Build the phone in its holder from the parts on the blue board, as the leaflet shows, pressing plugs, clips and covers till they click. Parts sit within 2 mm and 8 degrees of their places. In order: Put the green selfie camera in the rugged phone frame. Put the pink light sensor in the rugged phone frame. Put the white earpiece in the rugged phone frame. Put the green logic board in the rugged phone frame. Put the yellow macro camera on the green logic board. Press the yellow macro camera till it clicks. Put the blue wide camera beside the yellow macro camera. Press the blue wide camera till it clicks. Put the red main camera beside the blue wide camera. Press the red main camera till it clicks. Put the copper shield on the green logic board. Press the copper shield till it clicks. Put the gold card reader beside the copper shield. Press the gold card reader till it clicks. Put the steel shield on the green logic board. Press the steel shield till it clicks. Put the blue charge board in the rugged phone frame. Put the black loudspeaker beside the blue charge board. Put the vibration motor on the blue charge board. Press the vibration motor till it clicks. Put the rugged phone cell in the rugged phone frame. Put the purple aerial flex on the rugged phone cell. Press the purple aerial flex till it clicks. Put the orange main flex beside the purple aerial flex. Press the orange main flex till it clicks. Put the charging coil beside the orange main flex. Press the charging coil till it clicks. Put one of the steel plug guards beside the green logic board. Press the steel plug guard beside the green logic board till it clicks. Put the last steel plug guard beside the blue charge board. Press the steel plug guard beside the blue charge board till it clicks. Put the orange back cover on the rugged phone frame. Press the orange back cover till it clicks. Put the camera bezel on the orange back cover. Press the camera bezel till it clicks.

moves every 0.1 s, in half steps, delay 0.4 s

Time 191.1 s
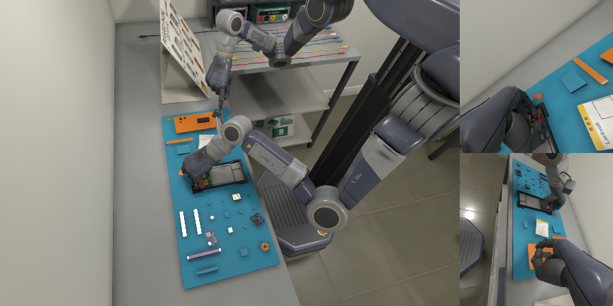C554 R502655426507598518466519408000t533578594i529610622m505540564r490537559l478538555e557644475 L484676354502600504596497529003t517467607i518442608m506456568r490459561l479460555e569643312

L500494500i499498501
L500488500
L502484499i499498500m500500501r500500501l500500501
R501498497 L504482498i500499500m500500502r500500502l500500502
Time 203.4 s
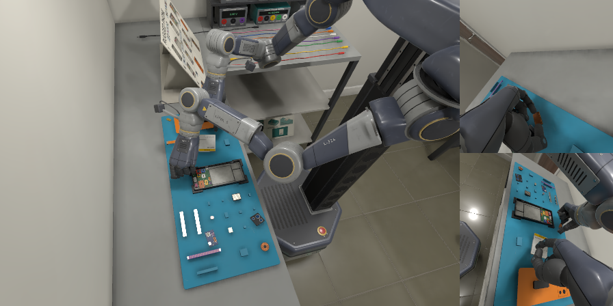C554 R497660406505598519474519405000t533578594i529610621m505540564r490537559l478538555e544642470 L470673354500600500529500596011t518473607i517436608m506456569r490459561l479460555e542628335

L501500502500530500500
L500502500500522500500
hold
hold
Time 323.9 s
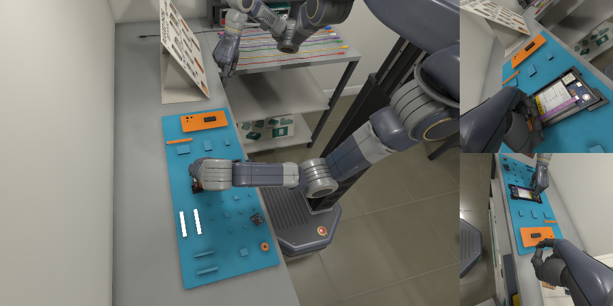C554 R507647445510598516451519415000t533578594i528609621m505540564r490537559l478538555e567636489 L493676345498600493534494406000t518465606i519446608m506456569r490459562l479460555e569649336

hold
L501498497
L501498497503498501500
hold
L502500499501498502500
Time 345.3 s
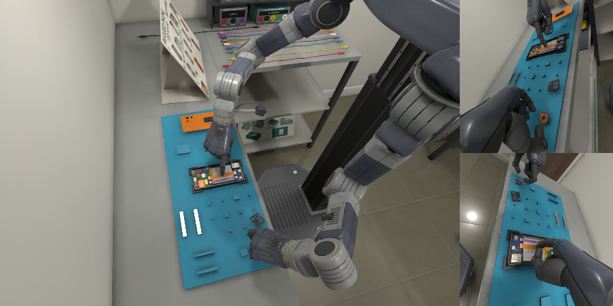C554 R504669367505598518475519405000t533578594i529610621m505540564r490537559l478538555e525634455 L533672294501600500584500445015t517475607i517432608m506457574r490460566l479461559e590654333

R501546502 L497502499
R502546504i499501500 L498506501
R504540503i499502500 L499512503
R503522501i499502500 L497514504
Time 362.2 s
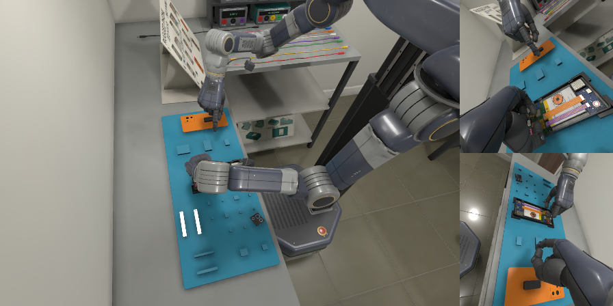C554 R496660406505598518474519405000t533578594i529610621m505540564r490537559l478538555e541636477 L490672347500600500534500406005t517468606i518439608m507457574r490460566l478461560e567647329

hold
L508506503
L512514507
L510516506
L505512502
L502508499
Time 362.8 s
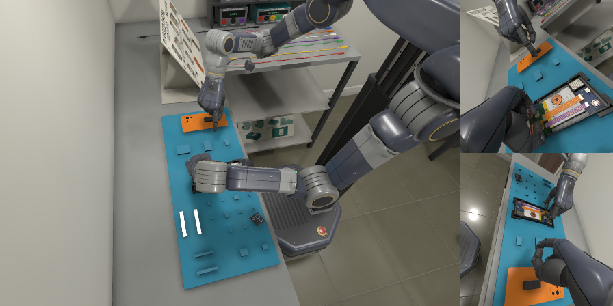C554 R496660406505598518474519405000t533578594i529610621m505540564r490537559l478538555e541636477 L491673347500600500533500406005t517468606i518439608m507457574r490460566l478461560e567647329

L502506499
hold
hold
hold
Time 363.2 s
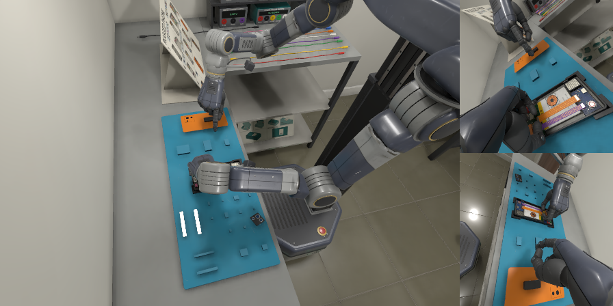C554 R497660406505598518474519405000t533578594i529610621m505540564r490537559l478538555e541636477 L492675348500600500533500406005t517468606i518439608m507457574r490460566l478461560e569648329

L502500499t500496500i500505500
hold
hold
Lt500498500i500502500
Lt501500500i501502499r500500499
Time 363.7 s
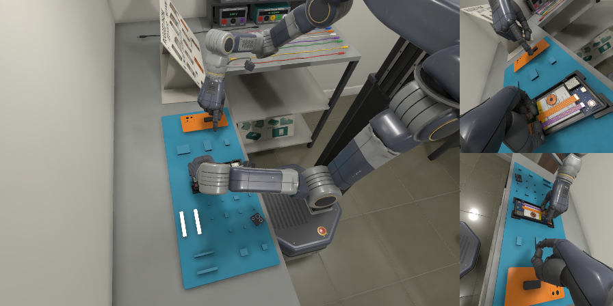C554 R496660406505598518474519405000t533578594i529610621m505540564r490537559l478538555e541636477 L492676348500600500533500406004t517467606i518439608m507457574r490460566l478461560e569648329

Lt501500499m500500498r500500497l501500498
Lt501499499i501503498m500500497
Li500503499m500500497r500500497l501500497
Lm500500497r500499498
L504496498
L502496499m500499498r500499498l500499498
L502494499
L502494499500500500500
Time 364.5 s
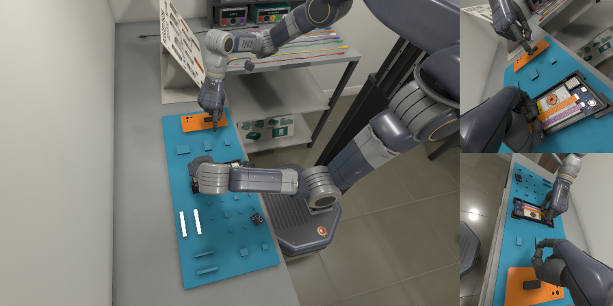C554 R496660406505598518474519405000t533578594i529610621m505540564r490537559l478538555e541636477 L492676348500600500533500406001t518465606i519443608m507457571r490460563l479461557e569648329

Lt500498499i501503498
hold
Lt500499500
hold
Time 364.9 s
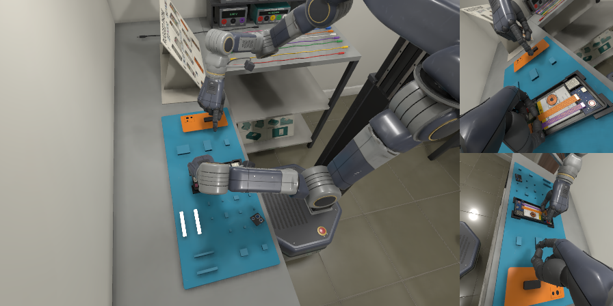C554 R496660406505598518474519405000t533578594i529610621m505540564r490537559l478538555e541636477 L492676348500600500533500406001t518465606i518443608m507456569r490459561l479460555e569648329

Li500501500
Lt500503501i499493501m500500505r500500503l500501502
hold
Li499494501m500500502
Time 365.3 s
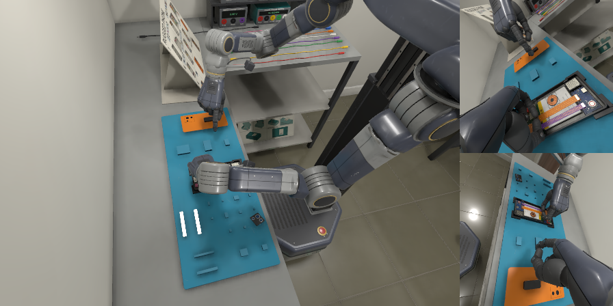C554 R497660406505598518474519405000t533578594i529610621m505540564r490537559l478538555e541636477 L492675348500600500533500406000t518464605i519446606m507456568r490459561l479460555e569648329

Lm499500502r500500502l500500502
Lr500500502
L502494499m500500502l500500502
L502488499m500500501r500501501
L502484499r500501501
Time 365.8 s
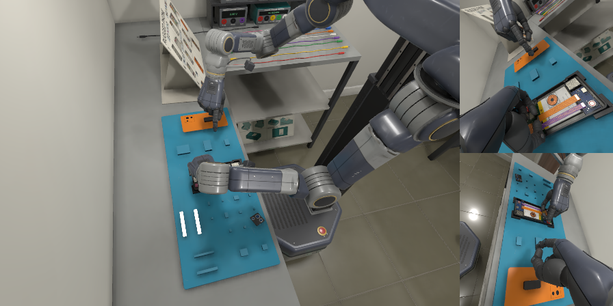C554 R496660406505598518474519405000t533578594i529610621m505540564r490537559l478538555e541636477 L492675348500600500533500406003t518466606i518439607m507456573r490459563l479461557e569648329

L502484499
L502486495500494500500
L501492488500486500500
L500496482500480500500
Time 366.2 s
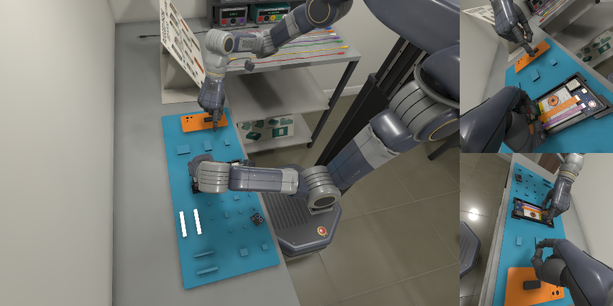C554 R496660406505598518474519405000t533578594i529610621m505540564r490537559l478538555e541636477 L492673348500600500533500406004t518467606i518439608m506456574r490460565l478461559e568647329

L499494479500474500500
L499494474500468500500
L499496470500466500500
L497496470500466500500
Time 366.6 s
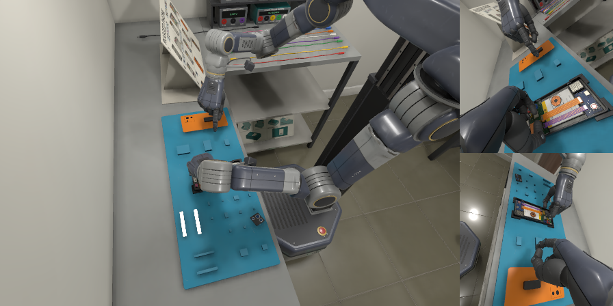C554 R496660406505598518474519405000t533578594i529610621m505540564r490537559l478538555e541636477 L492671346500600500542500409004t518467606i518439608m506456574r490460566l478461559e569648329

L497496470500464500500
L497496470500464500500
L499498470500464500500
L499498470498464501500
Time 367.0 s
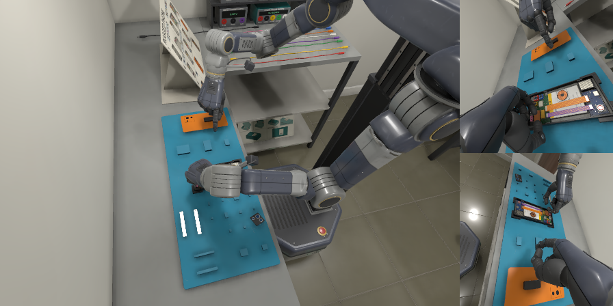C554 R497660406505598518474519405000t533578594i529610621m505540564r490537559l478538555e541636477 L491671340500600500563500422004t518467606i518439608m506456574r490460566l478461559e573650330

L499498470498464501500
L499498470500464500500
L499500470500466500500
L497500470500466500500
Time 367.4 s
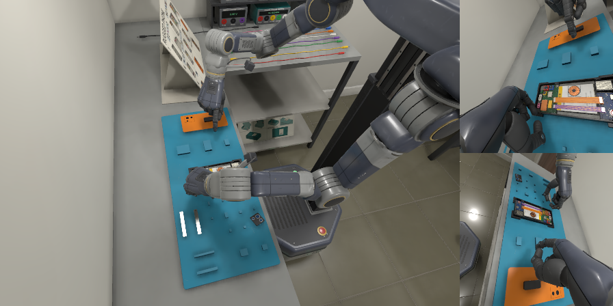C554 R496660406505598518474519405000t533578594i529610621m505540564r490537559l478538555e541636477 L490670333500600500582500442004t518467606i518439608m506456574r490460566l478461559e577651331

L497500470500464500500
L499500470498464501500
L499500470498464501500
L500500471500464500500
